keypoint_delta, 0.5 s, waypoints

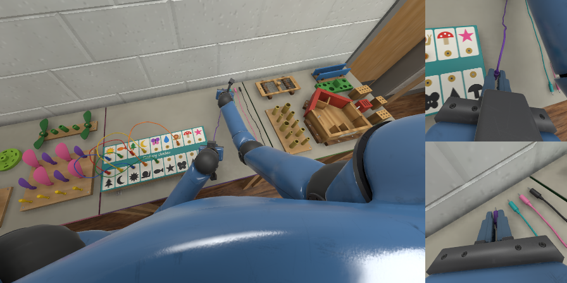R 71 728 720, 3 53 85, 98 13 -12, 11. L 5 659 308, 11 79 61, 99 -6 -11, 11. Base. Camera 768, 0 89 46, 100 0 0

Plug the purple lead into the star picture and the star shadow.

R436388430541528479508538465 L464477465488466538512475526 B500500500
